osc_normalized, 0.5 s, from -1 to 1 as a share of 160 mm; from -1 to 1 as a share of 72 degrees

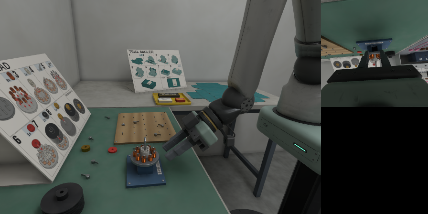R 499 78 856, 77 2 -64, -2 100 0, 32. Base. Camera 588 476 1133, -14 -93 -35, -99 14 4

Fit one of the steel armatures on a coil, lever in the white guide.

[0.012, 0.000, -0.051, -0.001, -0.047, 0.000, 0.42, 0.000, 0.000, 0.000]
